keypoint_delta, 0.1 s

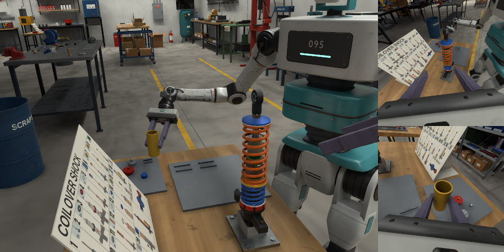R -166 515 1109, -25 58 -77, -95 1 31, 47. L 278 247 522, -55 57 61, 74 0 67, 88. Base. Camera 1357, -2 37 93, 100 4 0

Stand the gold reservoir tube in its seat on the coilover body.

R538459472496500503513500494 L500500500 B500500500
